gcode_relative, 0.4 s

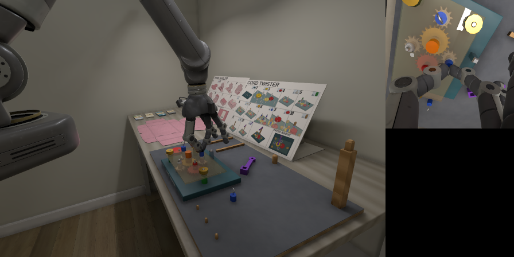R 463 -229 107, 1 0 -100, 96 -28 1, 0, tips 0 -13 175, 30 103 173, 0 7 176, -30 94 176. Base. Camera -63 -547 374, 79 52 -32, 53 -85 -8

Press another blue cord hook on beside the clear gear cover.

G91 G1 X0.0 Y0.0 Z0.0 A0.0 B0.0 C0.0 S19.7
M100 (thumb) 0.0 -14.7 0.9
M100 (index) 0.0 11.3 -6.8
M100 (middle) 0.0 17.2 2.5
M100 (ring) 0.0 13.2 -7.1
